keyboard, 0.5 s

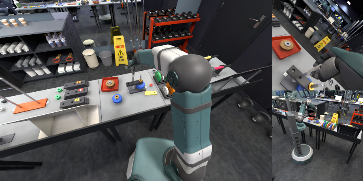R -27 532 592, 1 100 0, -34 0 94, 13, tips 15 32 124, 21 59 125, 4 61 125. Base. Head 11 53. Camera 1543, 0 79 61, 100 0 0

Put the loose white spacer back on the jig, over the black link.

> d1 f11 x13
